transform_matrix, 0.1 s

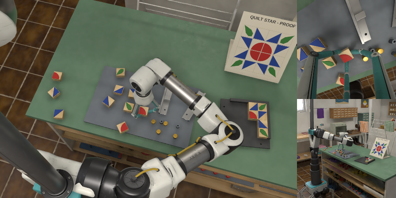R 430 -131 31, 0 0 -100, -83 -55 0, 39, tips 0 -27 198, 20 11 198, -24 15 199. Base. Camera -72 -283 1333, 39 10 -91, 25 -97 0
matrix: 0.552 -0.834 -0.004 0.430 -0.834 -0.552 -0.002 -0.131 0.000 0.004 -1.000 0.031; gripper: 0.039; thumb: 0.000 -0.027 0.198; index: 0.020 0.011 0.198; middle: -0.024 0.015 0.199
base: 0.000 0.000 0.000

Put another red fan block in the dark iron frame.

matrix: 0.511 -0.859 -0.002 0.432 -0.859 -0.511 0.002 -0.142 -0.003 0.001 -1.000 0.064; gripper: 0.024; thumb: 0.000 -0.021 0.197; index: 0.014 0.009 0.197; middle: -0.016 0.007 0.197
